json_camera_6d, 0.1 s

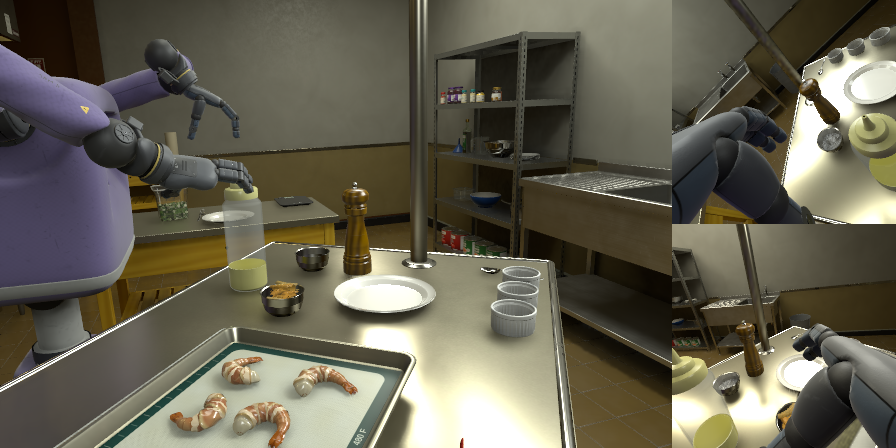R -228 -56 856, 1 49 87, 99 -13 6, 83, tips 17 -31 90, 26 113 92, 7 113 92. L -287 -213 1127, 4 97 23, -96 10 -27, 83, tips 17 11 104, 26 -92 107, 7 -92 107. Camera 387, -4 -97 -23
{"right": {"position": [-0.228, -0.056, 0.856], "rotation": [-0.141, -0.862, 0.488, 0.990, -0.128, 0.061], "gripper": 0.083, "thumb": [0.017, -0.031, 0.090], "index": [0.026, 0.113, 0.092], "middle": [0.007, 0.113, 0.092]}, "left": {"position": [-0.287, -0.213, 1.127], "rotation": [0.282, 0.210, -0.936, -0.959, 0.102, -0.266], "gripper": 0.083, "thumb": [0.017, 0.011, 0.104], "index": [0.026, -0.092, 0.107], "middle": [0.007, -0.092, 0.107]}}

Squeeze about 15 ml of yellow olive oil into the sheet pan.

{"right": {"position": [-0.227, -0.042, 0.878], "rotation": [-0.120, -0.931, 0.345, 0.993, -0.119, 0.025], "gripper": 0.083, "thumb": [0.017, -0.031, 0.090], "index": [0.026, 0.113, 0.092], "middle": [0.007, 0.113, 0.092]}, "left": {"position": [-0.287, -0.214, 1.127], "rotation": [0.282, 0.209, -0.936, -0.958, 0.103, -0.266], "gripper": 0.083, "thumb": [0.017, 0.011, 0.104], "index": [0.026, -0.092, 0.107], "middle": [0.007, -0.092, 0.107]}}
